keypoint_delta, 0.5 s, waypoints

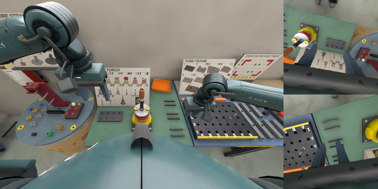R 241 424 235, 1 100 1, -100 1 0, 26. L -161 256 214, 0 100 1, -100 0 0, 66. Base. Head 0 49. Camera 646, 0 75 66, 100 0 0

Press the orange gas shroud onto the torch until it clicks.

done
